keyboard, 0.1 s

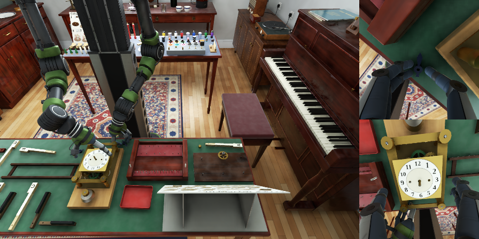R -396 706 492, 0 100 0, -100 0 1, 126, tips 0 -75 146, 12 74 146, -12 74 146. L -322 837 661, 3 100 3, -76 4 -65, 23, tips 0 21 145, 12 -20 146, -12 -20 147. Base. Camera 1655, -1 71 71, 100 1 0

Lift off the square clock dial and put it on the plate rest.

-
